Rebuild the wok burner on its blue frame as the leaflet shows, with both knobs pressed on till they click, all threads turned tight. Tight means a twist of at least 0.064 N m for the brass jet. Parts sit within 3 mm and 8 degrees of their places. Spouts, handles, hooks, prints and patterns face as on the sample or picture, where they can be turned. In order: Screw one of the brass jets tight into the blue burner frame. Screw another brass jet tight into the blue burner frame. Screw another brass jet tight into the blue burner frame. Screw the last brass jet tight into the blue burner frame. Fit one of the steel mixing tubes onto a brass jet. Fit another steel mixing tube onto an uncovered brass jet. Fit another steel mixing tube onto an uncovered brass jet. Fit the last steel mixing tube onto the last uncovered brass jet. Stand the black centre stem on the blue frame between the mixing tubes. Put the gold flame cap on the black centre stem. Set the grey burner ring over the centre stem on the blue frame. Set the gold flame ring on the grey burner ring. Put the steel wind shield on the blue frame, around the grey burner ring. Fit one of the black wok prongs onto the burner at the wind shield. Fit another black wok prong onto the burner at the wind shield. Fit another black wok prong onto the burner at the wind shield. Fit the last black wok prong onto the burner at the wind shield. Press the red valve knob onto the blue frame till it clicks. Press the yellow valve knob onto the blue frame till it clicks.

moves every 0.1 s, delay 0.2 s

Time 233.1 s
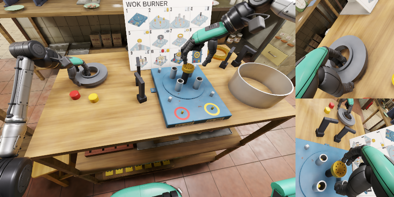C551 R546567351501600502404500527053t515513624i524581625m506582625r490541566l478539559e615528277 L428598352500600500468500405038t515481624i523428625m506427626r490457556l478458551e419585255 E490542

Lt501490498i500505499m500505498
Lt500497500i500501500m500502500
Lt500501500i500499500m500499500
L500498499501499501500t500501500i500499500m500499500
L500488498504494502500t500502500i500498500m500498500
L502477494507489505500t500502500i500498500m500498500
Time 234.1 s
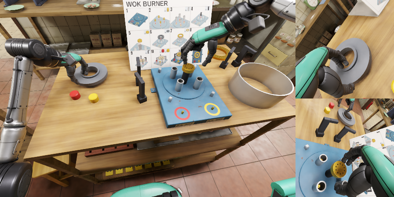C551 R546567351501600501404501527053t515513624i524581625m506582625r490541566l478539559e615528277 L429591349493599508482506402047t515485625i524423626m506423626r490458556l478459551e420588251 E490542

L519502444515473512500r500500504l500500503
L518503445515473512500r500500502l500500503
L518504446515473512500r500500502
L518504446515473512500r500500502
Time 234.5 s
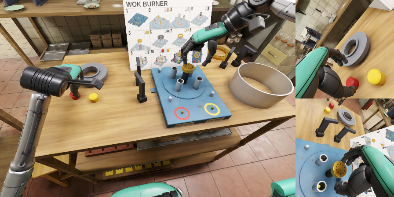C551 R546567351501600502404500527053t515513624i524581625m506582625r490541566l478539559e615528277 L435589330471593522516527405058t515490625i524417626m506416626r490459563l478460557e424598232 E490542

L518504447514473512500r500500502l501500501e525509469
L517504450513474511500e530508471
L515503459511479509500l500501501
L511502470508484507500l500501501
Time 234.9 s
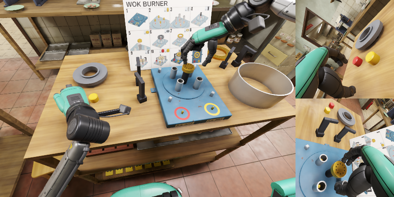C551 R546567351501600502404501527053t515513624i524581625m506582625r490541566l478539559e615528277 L442589309448581527541551425059t515490625i524417626m506416626r490459566l478460558e431602217 E490542

L506502484504491504500
hold
hold
hold
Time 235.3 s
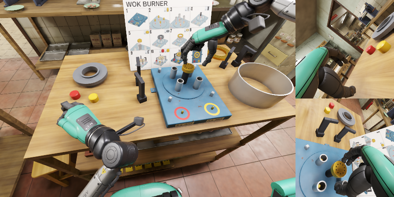C551 R546567351501600502404500527053t515513624i524581625m506582625r490541566l478539559e615528277 L446590296435572523551564443059t515490625i524417626m506416626r490460566l478461559e438603211 E490542

hold
Lt503498500i501496500
Lt524490500i503478497m500488501r500502506l501500501
Lt546463490i506464490m500463498r498491535l500499517
Lt547439472i508451475m500444485r493448553l491476542
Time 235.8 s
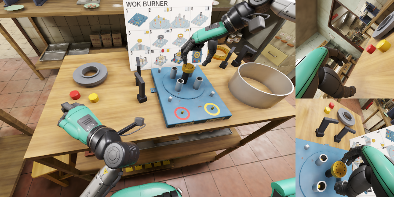C551 R546567351501600502404500527053t515513624i524581625m506582625r490541566l478539559e615528277 L446590295434572523551564443059t516490625i524416626m506416626r490460566l478461559e438604211 E490542

Lt528437464i507461473m499446473r488398522l476433534
Lt508459472i504477480m499469478r490407491l473421503
Lt498481487i502490489m500486487r495452479
Lt498493495m500494494r498485485l494477481
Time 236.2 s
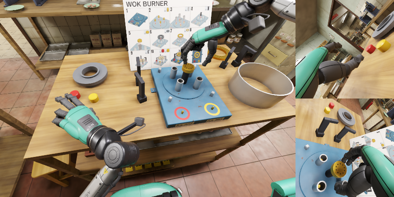C551 R546567351501600502404500527053t515513624i524581625m506582625r490541566l478539559e615528277 L446590296434572523551564443057t571433601i532363604m506358612r483405622l469434604e438603211 E490542

Lt498496498r499494493
Ll499497496
Rt503502501i500504500 Lt499499500
Rt525515500i503522498m500512502r500498506l501499501
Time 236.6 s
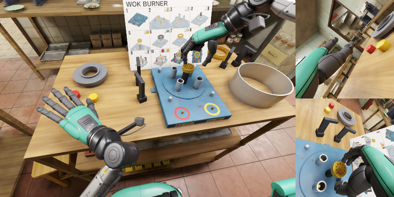C551 R546567351501600502404500527053t515513624i524581625m506582625r490541566l478539559e615528277 L446590296434572523551564443050t570413587i534353593m506343598r477355597l451377583e438604211 E490542

Rt547538489i506542488m500540498r498509535l500500517
Rt548559471i509553473m500561484r493551554l491524542
Rt527557464i507539473m499552478r488602523l476567534
Rt506538474i504521480m499532477r490591493l473580503
